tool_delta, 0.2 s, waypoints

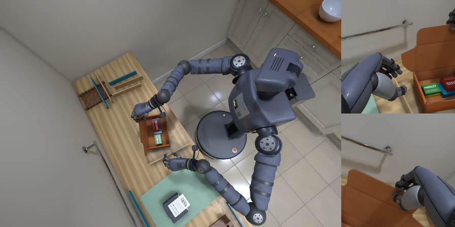R -231 915 261, -32 89 -32, -91 -38 -15, 1, tips 16 42 121, 21 56 124, 4 59 124, -12 58 122, -28 60 110. L -55 988 64, -42 80 44, 90 29 32, 28, tips 15 -25 125, 21 -69 126, 4 -68 125, -13 -69 122, -28 -71 109. Base. Camera 1995, -5 95 31, 100 5 0

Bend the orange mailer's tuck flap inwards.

R500500500500500500499t501511496i500491497m500498499r500498500l500497500 L500500500500500500501t499500500i500500499m500500500r500500500l500500500 B500500500
